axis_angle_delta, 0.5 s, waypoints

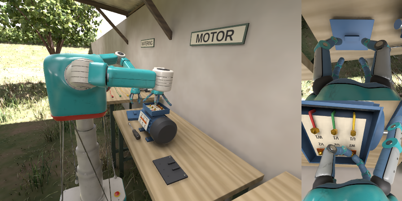R 460 -53 961, 0 1 -100, 62 78 0, 5, tips 0 -8 111, 94 0 111, 0 10 112, -95 0 109. L 383 214 895, 1 0 -100, 63 -78 1, 64, tips 0 38 123, 38 0 123, 0 -39 123, -38 0 123. Base. Camera 81 -885 1291, 35 88 -32, 93 -36 5

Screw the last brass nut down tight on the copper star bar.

right position: 0.0 0.0 0.0; rotation: 0.00 0.00 -1.00 18.5; gripper: 0.0; thumb: 0.0 1.7 -1.6; index: 0.4 0.0 -0.4; middle: 0.0 -2.6 -2.7; ring: -0.5 0.0 -0.5
left position: 0.0 0.0 0.0; thumb: 0.0 0.0 0.0; index: 0.1 0.0 0.0; middle: 0.0 0.0 0.0; ring: -0.1 0.0 0.0
base: 0.0 0.0 0.0
